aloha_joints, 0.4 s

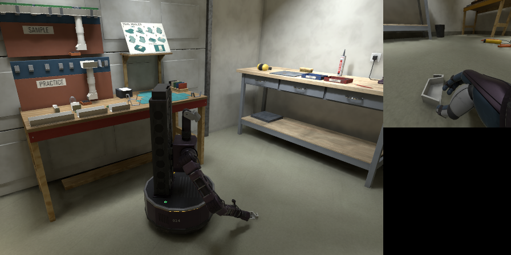R joints 39 35 -91 77 -29 -21 149, 486 -55 46, 12 64 -76, 98 -18 0, 31, tips 13 18 104, 20 61 105, 5 61 105, -8 34 55, -18 33 50. Torso joints 42. Base. Camera 149 -1543 1301, -4 93 -36, 100 4 1
[0.676, 0.605, -1.590, 1.349, -0.502, -0.374, 2.599, 0.38, 0.013, 0.018, 0.104, 0.020, 0.061, 0.105, 0.005, 0.061, 0.105, -0.008, 0.034, 0.055, -0.018, 0.033, 0.050, 0.042, 0.000, 0.000, 0.000]

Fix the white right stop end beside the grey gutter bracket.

[0.601, 0.513, -1.492, 1.224, -0.540, -0.327, 2.556, 0.38, 0.013, 0.018, 0.104, 0.020, 0.061, 0.105, 0.005, 0.061, 0.105, -0.008, 0.034, 0.055, -0.017, 0.033, 0.049, 0.042, 0.000, 0.000, 0.000]
